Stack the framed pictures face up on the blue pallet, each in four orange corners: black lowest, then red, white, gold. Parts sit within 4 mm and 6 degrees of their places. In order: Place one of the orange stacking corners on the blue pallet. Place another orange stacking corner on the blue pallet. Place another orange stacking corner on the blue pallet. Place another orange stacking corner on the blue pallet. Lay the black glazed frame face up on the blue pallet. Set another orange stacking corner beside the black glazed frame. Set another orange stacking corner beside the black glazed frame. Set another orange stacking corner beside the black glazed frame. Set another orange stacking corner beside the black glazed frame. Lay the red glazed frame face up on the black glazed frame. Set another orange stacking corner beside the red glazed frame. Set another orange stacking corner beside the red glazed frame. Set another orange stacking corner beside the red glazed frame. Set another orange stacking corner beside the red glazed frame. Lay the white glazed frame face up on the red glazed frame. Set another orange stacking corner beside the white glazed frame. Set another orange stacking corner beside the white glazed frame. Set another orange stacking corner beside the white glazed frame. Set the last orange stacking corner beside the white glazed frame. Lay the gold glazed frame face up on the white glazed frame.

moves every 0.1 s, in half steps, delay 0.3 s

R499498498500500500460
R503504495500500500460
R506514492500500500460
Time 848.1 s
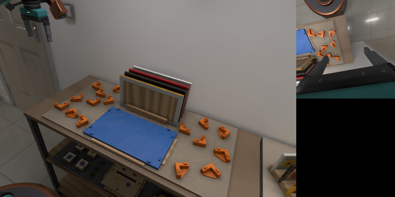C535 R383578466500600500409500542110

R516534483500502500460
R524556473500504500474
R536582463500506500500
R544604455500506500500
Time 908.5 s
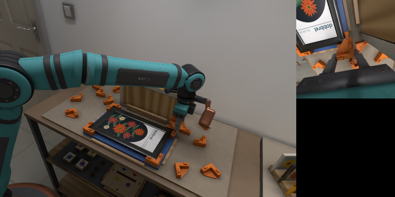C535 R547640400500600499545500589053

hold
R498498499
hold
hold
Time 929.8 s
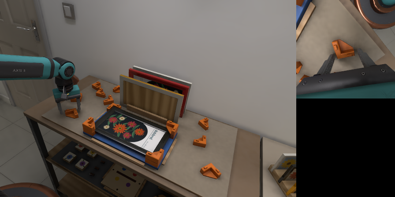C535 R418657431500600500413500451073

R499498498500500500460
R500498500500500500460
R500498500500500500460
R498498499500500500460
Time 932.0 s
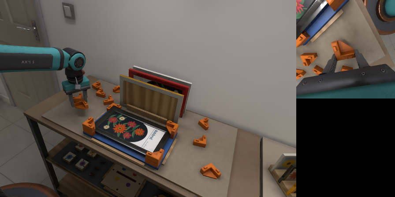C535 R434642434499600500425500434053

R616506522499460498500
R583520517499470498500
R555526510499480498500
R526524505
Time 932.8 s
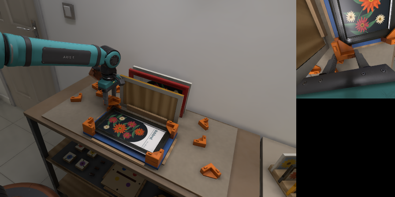C535 R466643440500600500455500411053

hold
hold
R498502499
R498506499
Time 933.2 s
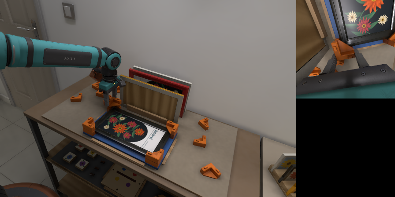C535 R467644440500600500455500411053

R498514499
R498518499
R498516499
R498512499
hold
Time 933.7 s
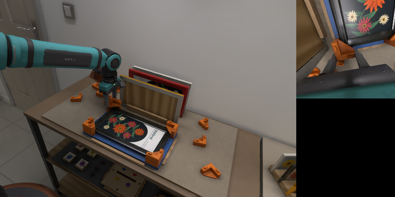C535 R466646440500600500455500411053

hold
hold
R499500498500500500515
hold
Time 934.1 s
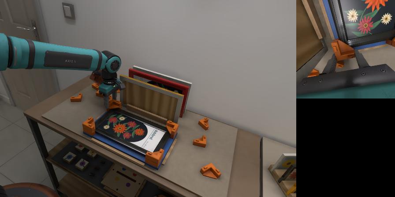C535 R466648440500600500455500411053

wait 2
R498490499
R498480499
R499456498
R500428494
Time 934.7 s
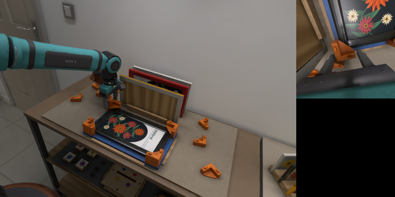C535 R467648440500600500455500411068

R507400488
R517380479
R534370478500500500465
R551368482
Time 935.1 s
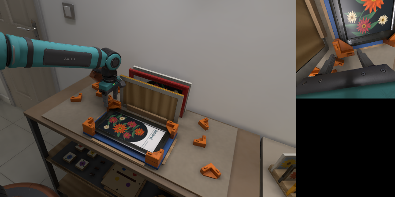C535 R467643440500600500455500411068

R569376494
R589388507
R606408523
R620428538
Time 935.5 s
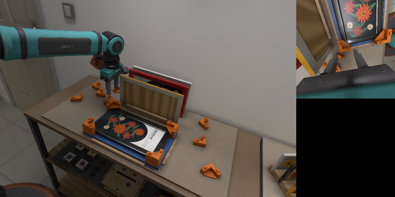C535 R471623437500600500455500411038

R627450548
R633466555
R634482559
R635492561
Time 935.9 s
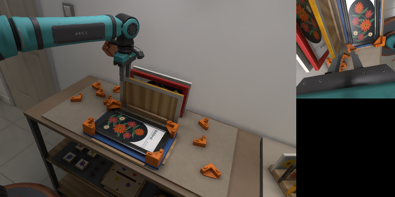C535 R487607440499600500455500411033

R623506558
R602516549
R572524534
R539524521
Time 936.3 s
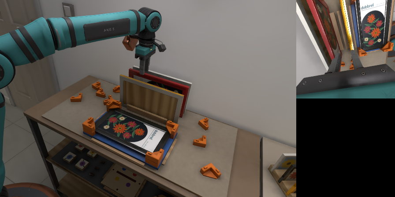C535 R511602450499600500455500411033

R515516508501500498500
hold
hold
R498500499
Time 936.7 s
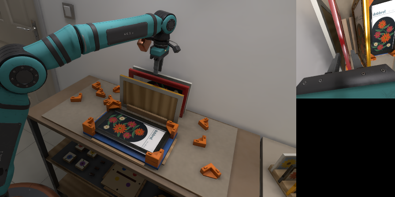C535 R523606456499600500455500411033

hold
hold
hold
R498496499
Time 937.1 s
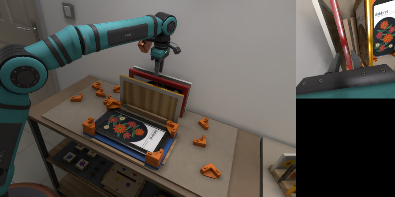C535 R524607456500600500455500411033

hold
R496494499
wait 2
R498508499
R498520499
R498540499
R498550499
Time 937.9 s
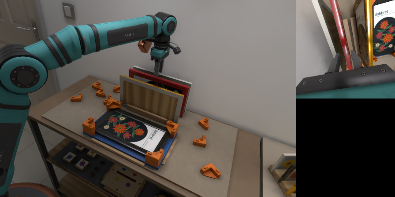C535 R523607456500600500455500411033

R498546499
R498532499
R496516499
hold
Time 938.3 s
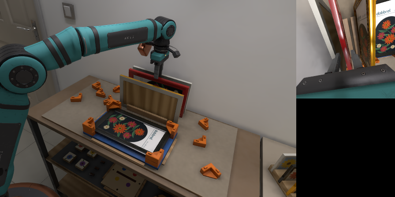C535 R523612456500600500455500411033

hold
R498498499500500500467
hold
hold
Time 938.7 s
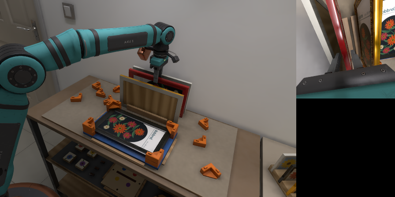C535 R523617456500600500455500411033

R498496499
hold
hold
R498486499
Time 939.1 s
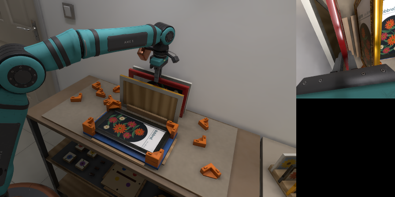C535 R523617456500600500455500411014

R498474499
R498446499
R495418497501500498500
R494388493505500496500
R492370488509500495500
R488358478514500492500
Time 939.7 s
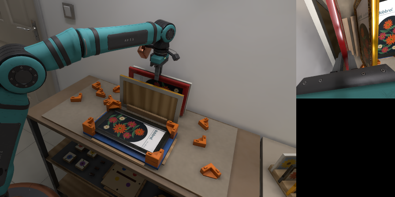C535 R523611456500600500455500411014

R483356469520500488500
R476358459527500484500
R470364450533502483500
R469378446533508485500
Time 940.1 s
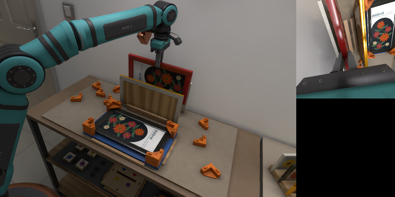C535 R522590453503600507455508411014

R466394445532518489500
R467412449529528494500
R468430453527536499500
R469444455526542503500
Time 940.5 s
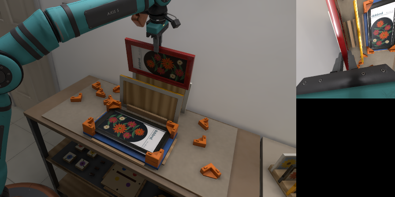C535 R518570445512596525453527416014

R471458456525544508500
R473466455525544510500
R475472455525542510500
R475476453525542510500
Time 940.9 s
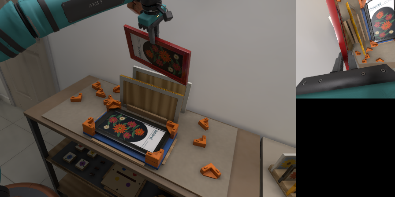C535 R514561439517592534438537431014

R474476451525542510500
R473482447526542512500
R473486447528540513500
R475490445529540515500
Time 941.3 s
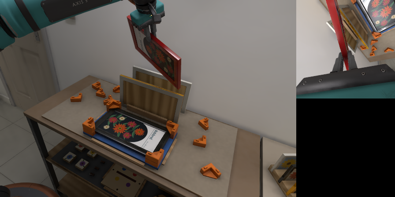C535 R510557430522587544420541457014

R474494443529540515500
R474498441528540517500
R474504441528538517500
R475508440528538517500
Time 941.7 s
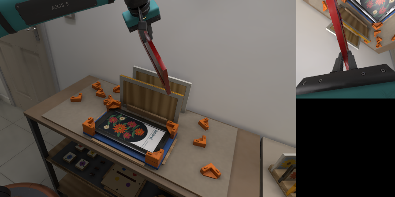C535 R506556422525582552409538484014

R477514440529536517500
R476518442530536519500
R476524442531536521500
R477528444531534523500
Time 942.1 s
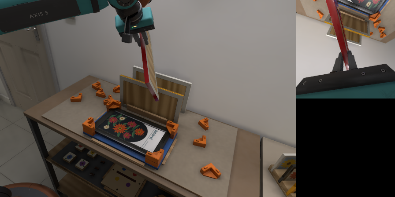C535 R502557412529576558405529510014

R479532446531534523500
R480536448531532523500
R480540449531532523500
R479542454532530525500
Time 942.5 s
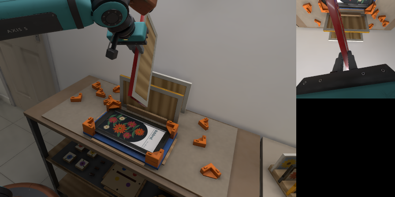C535 R499562403532569565406513532014

R480546456532530525500
R481548460532530527500
R481550462532528527500
R482552463534528526500
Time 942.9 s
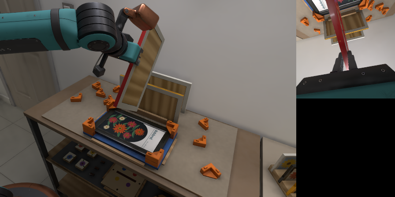C535 R496570396535561571413493549014

R484554465534526526500
R483556469535524528500
R486558473535524528500
R485560477535522530500
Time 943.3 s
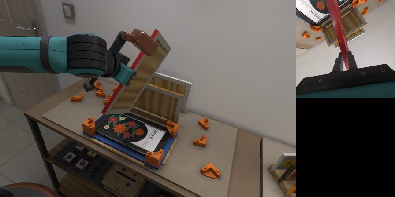C535 R494577391538554575423473558014

R485560477535522530500
R487562481536520532500
R487562483536520532500
R488564485536518532500
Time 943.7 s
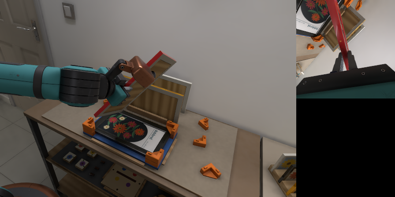C535 R492589386540544580440446559014

R488562487536516532500
R489564491536516532500
R490564492536514532500
R489564497536514532500
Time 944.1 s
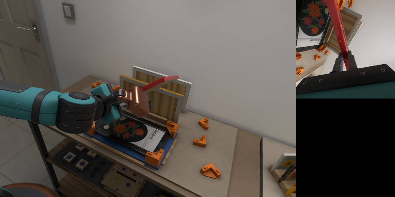C535 R490599383542535584458426552014

R491566496536514532500
R492570500536512534500
R490574503536512534500
R491576506536510534500
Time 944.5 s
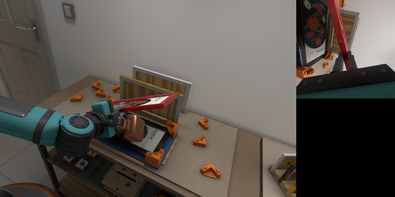C535 R489610383543526586477410538014

R491574506531508531500
R493566506525506524500
R495556505517504518500
R495540504511502509500
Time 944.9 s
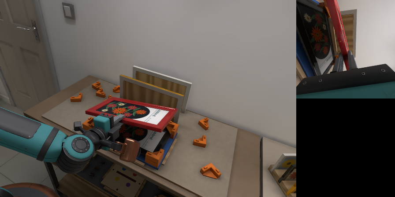C535 R488622384545518588495403523014

R496524501
hold
hold
hold
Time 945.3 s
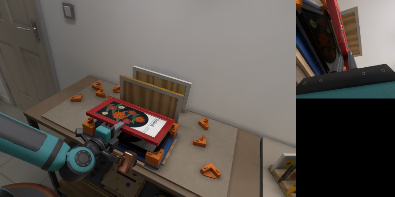C535 R487632385545515588506401513014

hold
R498500499504500499500
R498506499
R498516499506500498500
R498524501
R498528501
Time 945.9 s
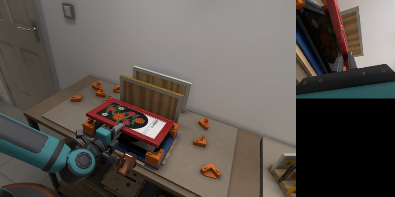C535 R487632385545515588507401513014

R498528501503500497500
R498528501505500496500
R499524502507500496500
R499520502
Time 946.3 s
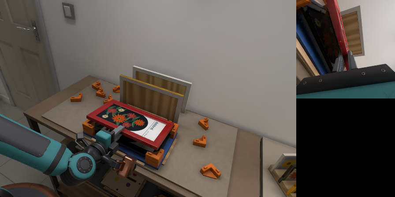C535 R487636385545513588506401512014

R499514502506500498500
hold
hold
hold
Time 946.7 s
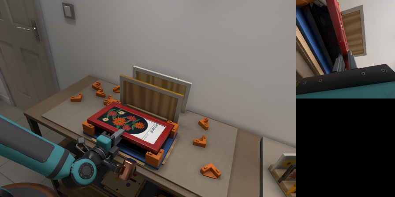C535 R488641385545510589505401509014

hold
R498496499500500500513
hold
hold
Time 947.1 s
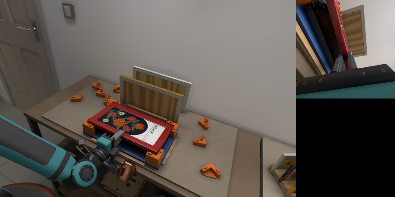C535 R487642385545510589505400508014

hold
R498498499498500501500
R498498501496500501500
R498498501489500505500
R501500502480500510500
